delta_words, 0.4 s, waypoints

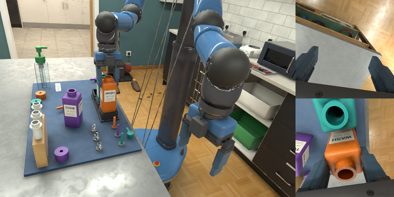R -115 363 724, 7 98 -16, 92 0 39, 55. L 165 345 357, 0 100 0, 57 0 -82, 94. Base. Camera 532, 6 50 87, 99 -12 0

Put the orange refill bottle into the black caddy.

R down 22 away 1 tipaway 0 close 6 L right 0 B500500500
